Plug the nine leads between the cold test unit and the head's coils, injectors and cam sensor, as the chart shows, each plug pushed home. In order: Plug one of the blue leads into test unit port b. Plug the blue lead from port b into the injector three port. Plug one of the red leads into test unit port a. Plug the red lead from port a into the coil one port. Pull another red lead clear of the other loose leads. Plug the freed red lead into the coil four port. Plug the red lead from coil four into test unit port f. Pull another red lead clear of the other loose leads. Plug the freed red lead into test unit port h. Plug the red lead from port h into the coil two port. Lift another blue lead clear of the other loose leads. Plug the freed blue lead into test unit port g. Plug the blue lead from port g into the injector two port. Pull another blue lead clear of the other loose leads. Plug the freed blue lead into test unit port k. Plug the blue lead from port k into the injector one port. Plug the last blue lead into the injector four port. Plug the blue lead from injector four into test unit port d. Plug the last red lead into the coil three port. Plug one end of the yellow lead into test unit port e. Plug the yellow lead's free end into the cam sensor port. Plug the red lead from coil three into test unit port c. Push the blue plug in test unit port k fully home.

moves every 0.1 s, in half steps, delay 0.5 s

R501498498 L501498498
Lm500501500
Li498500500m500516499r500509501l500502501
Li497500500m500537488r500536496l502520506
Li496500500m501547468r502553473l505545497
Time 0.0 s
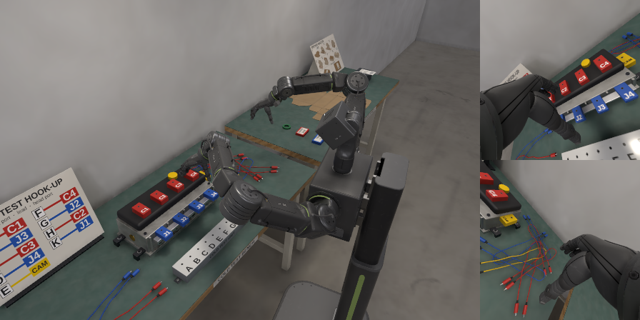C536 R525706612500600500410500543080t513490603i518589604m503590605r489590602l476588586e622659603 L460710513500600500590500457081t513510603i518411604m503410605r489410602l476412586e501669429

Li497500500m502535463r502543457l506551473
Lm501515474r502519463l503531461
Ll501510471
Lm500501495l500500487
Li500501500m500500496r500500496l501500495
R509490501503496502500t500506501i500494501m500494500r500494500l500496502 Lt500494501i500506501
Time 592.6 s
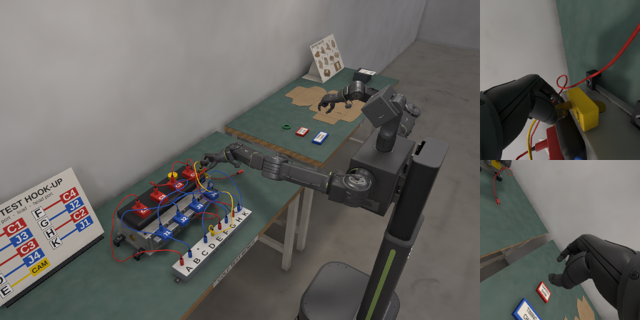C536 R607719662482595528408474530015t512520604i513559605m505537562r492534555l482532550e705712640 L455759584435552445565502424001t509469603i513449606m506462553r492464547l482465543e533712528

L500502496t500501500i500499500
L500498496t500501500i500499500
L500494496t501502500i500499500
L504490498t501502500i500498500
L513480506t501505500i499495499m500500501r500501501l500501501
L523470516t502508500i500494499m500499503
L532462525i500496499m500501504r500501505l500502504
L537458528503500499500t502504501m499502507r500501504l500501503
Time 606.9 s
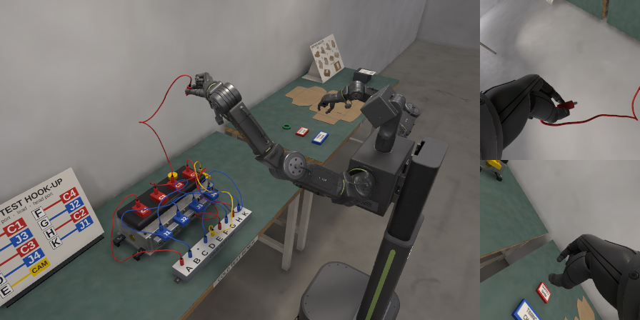C536 R607719662483595528408474530015t512520604i513559605m505537562r492534555l482532550e705712640 L458626517409521536465508407002t513471605i513449606m505462553r492464547l482465543e537670474

hold
hold
hold
hold
hold
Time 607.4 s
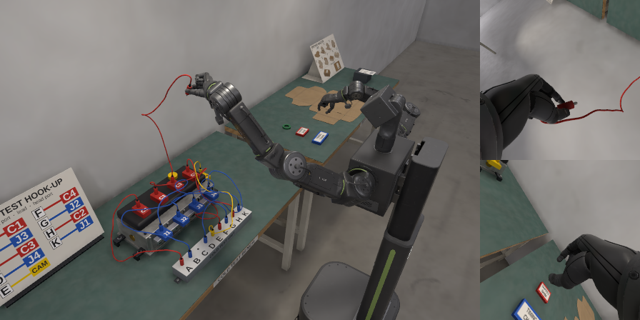C536 R607719661483595528408474530015t512520604i513559605m505537562r492534555l482532550e705712640 L458626517409521536465508407003t513471604i513449606m505462553r492464547l482465543e537670474

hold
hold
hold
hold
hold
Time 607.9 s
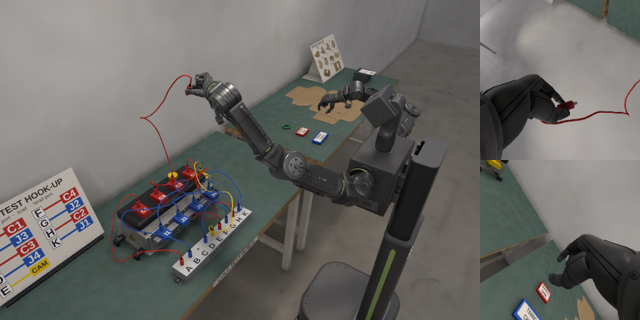C536 R607719661483595528408474530015t512520604i513559605m505537562r492534555l482532550e705712640 L458626517409521536465508407003t513471604i513449606m505462553r492464547l482465543e537670474

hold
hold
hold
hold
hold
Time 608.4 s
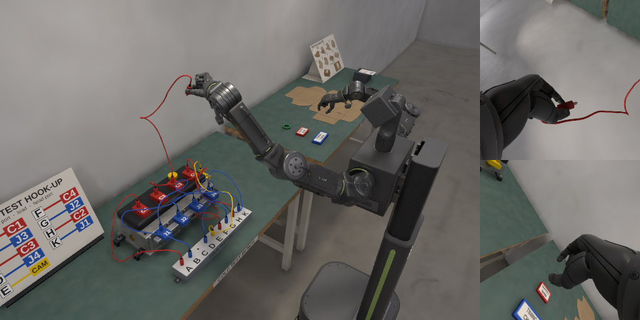C536 R607719661483595528408474530015t512520604i513559605m505537562r492534555l482532550e705712640 L458626517409521536465508407003t513471604i513449606m505462553r492464547l482465543e537670474

B498502500
B489510500
B478522500
B469532500
B464536500
B465534501
B471528501
B482518500
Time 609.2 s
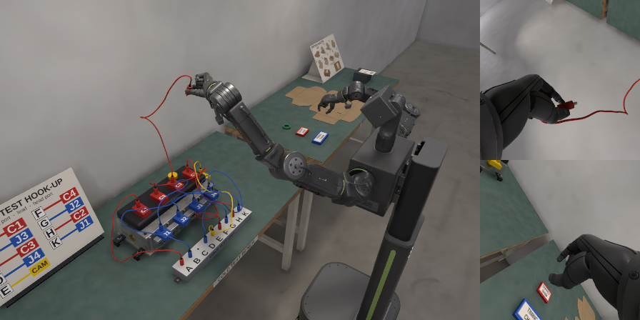C536 R607720659483595527408475530015t512520604i513559605m505537562r492534555l482532550e707712634 L459626516409522536465507407003t513471604i513449606m505462553r492464547l482465543e538670467

hold
hold
hold
hold
hold
